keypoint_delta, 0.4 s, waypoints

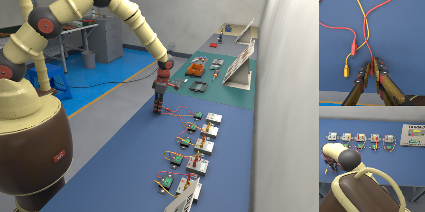R 20 617 1024, -10 99 2, -27 0 -96, 12. Base. Camera 639, 2 50 87, 100 -5 0

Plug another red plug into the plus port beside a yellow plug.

R500498500500500489506501513 B500500500
